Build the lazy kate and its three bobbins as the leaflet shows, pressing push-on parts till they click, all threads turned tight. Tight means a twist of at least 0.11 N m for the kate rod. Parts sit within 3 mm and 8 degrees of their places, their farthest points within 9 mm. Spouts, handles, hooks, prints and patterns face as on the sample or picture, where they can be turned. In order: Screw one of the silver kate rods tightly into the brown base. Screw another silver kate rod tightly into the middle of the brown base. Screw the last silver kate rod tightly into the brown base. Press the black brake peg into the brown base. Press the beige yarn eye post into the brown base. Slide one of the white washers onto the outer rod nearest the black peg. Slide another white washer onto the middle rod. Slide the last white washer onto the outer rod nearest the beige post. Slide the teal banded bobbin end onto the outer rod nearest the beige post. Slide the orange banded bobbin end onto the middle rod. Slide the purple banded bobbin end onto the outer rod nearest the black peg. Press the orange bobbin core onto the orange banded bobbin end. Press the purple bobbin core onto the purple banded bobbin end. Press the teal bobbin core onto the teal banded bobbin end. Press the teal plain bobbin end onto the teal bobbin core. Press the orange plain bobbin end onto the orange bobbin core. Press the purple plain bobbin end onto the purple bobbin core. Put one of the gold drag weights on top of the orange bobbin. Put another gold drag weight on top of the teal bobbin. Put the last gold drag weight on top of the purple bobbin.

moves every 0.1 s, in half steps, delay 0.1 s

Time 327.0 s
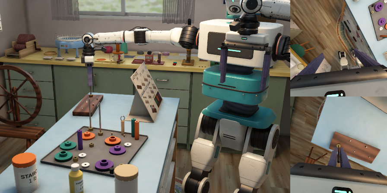C519 R418642714500600500515500401016e493569704 L582582521500600500418500557128e655528514

hold
R500500500500492500500
R500500500500454500500e498504499
R500500500500412500500
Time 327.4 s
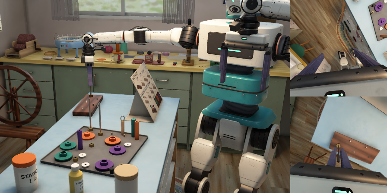C519 R418642714500600500523500403016e493569704 L582583521500600500418500557128e655528514

R500500500500394500500
R500500500500392500500e498502499
R500500500500392500500
R500502500500392500500
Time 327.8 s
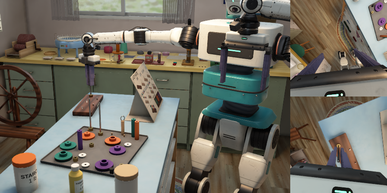C519 R418642714500600500585500448016e493569704 L582582521500600500418500557128e655528514

R500500500500392500500
R500500500500392500500e500504500
R500500500500392500500
R500500500500392500500
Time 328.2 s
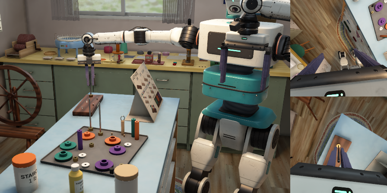C519 R419642714500600500596500528016e493569704 L582582521500600500418500557128e655528514

R499500502500392500500
R500500500498392499500e499504497
R500500500500392500500
R500500500500392500500
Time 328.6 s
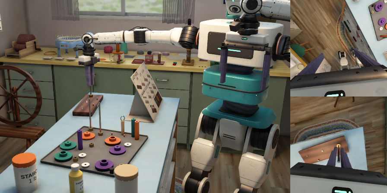C519 R419642714500600500543500590016e493569703 L582583521500600500418500557128e655528514

R500500500500392500500
R498500499500392500500
R500500500500392500500e500504500
R500500500498392499500
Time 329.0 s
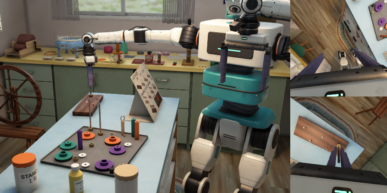C519 R418642714500600501462499593016e493568704 L582582521500600500418500557128e655528514

R500500500500392500500
R500500500500392500500
R500500500500392500500e500504500
R500500500500400500500
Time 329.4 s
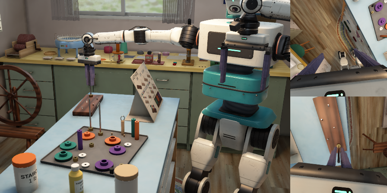C519 R418642714500600500406500534016e493568704 L582583521500600500418500557128e655528514

R500500500500438500500
R500500500500478500500
hold
R500500500500500500484
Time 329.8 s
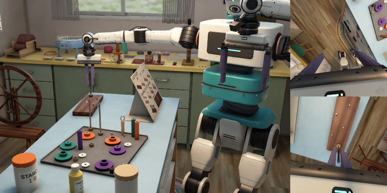C519 R418642714500600500400500496016e493569704 L582583521500600500418500557128e655528514

hold
hold
hold
hold
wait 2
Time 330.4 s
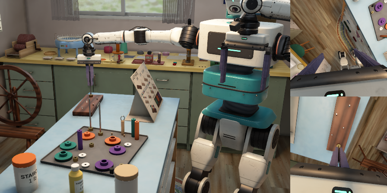C519 R418642714500600500400500496006e493569704 L582583521500600500418500557128e655528514

hold
R500500500500546500500
R500500500500592500500
R500500500500604500500e498502499
R500500500500604500500
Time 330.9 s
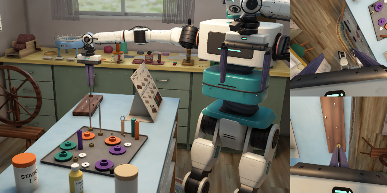C519 R418642714500600500408500540006e493568704 L582583521500600500418500557128e655528514

R500500500500606500500
R500500500500606500500e501506498
R502500501500606500500
R502500501500606500500
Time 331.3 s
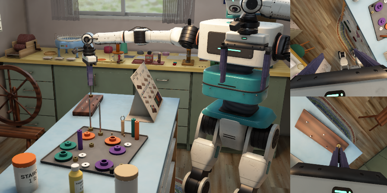C519 R418642714500600500466500594006e493569703 L582582521500600500418500557128e655528514

R502500501500606500500
R501500498500606500500
R501500498500606500500e502506501
R501500498500606500500
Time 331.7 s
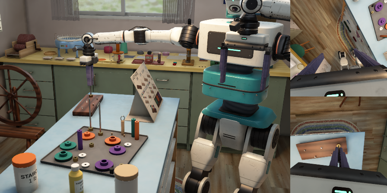C519 R418642714500600500545500589006e493569704 L582583522500600500418500557128e655528514

R500500500500606500500
R500500500500608500500
R500500500500608500500e498502499
R500500500500608500500
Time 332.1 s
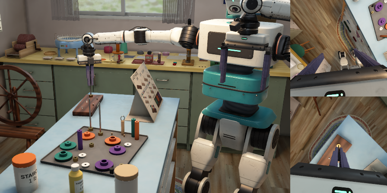C519 R419642714500600500596500529006e493569704 L582582521500600500418500557128e655528514

R500500500500608500500
R500500500500608500500
R500500500500608500500e503506499
R500500500500606500500
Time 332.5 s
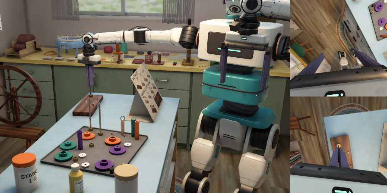C519 R418642714500600500587500450006e493569704 L582582521500600500418500557128e655528514

R500500500500606500500
R502500501500602500500
R500500500500574500500
R500500500500542500500
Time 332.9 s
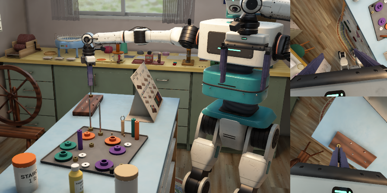C519 R418642714500600500529500404006e493569703 L582583521500600500418500557128e655528514

R500500500500520500500
hold
hold
R500500500500502500514
hold
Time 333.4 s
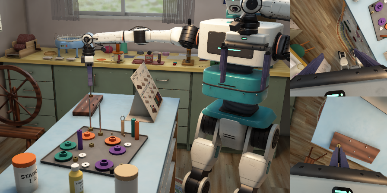C519 R418642714500600500516500401006e492569703 L582583521500600500418500557128e655528514

R500500500500500500500
hold
hold
hold
R500500500500460500515e500506500
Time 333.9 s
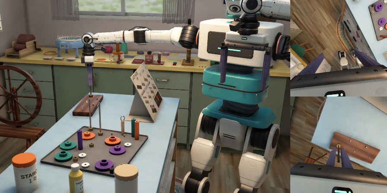C519 R418642714500600500516500401020e492569703 L582582521500600500418500557128e655528514

R500500500500418500500
R501500498500406500500
R500500500500406500500
R500500500500406500500e500504500
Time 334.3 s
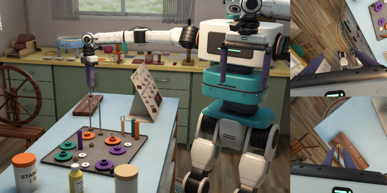C519 R419642714500600500567500426035e493569704 L582582521500600500418500557128e655528514

R498498499500406500500
R500500500500404500500
R500500500500404500500
R500500500500406500500e502504501
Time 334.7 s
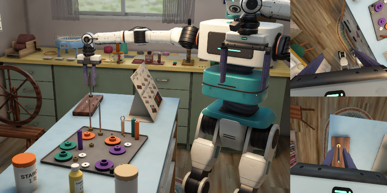C519 R419642714500600500600500490035e493569704 L582582521500600500418500557128e655528514

R500500500500412500500
R500504500504440501500
R499506502507472505500
R499508504511482506500
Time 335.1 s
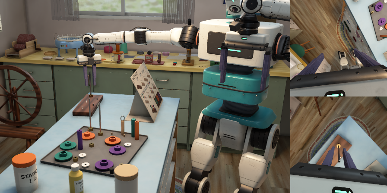C519 R418642714499600502590500543035e493570704 L582582521500600500418500557128e655528514

R499512504514480507500
R499512504516478510500
R499512504515478512500
R497512503515478512500e524514521
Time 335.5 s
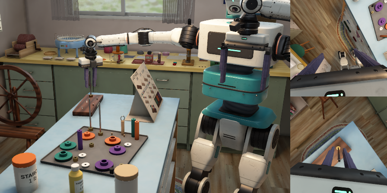C519 R418645715491599513582500557035e498571709 L582583521500600500418500557128e655528514

R497510501513478511500e525516519
R497510501513478511500
R497514501512478513500
R497532501509482510500
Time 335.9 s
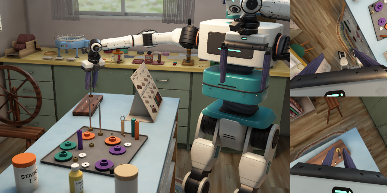C519 R417647715480596521571500570035e504574714 L582582521500600500418500557128e655528514

R498546499504488506500
R500544500
R500532500
R500518500500500500500e495506496
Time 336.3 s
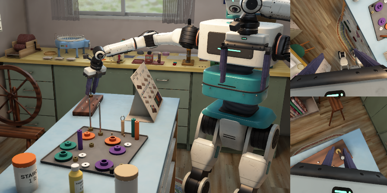C519 R417656715474594522566500576035e506575715 L582582521500600500418500557128e655528514

R500510500e501508498
R500506500
hold
hold
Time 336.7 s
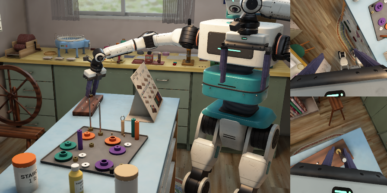C519 R417658715475594522566500576035e506576714 L582582521500600500418500557128e655528514

R500498500500500500481
hold
hold
hold
hold
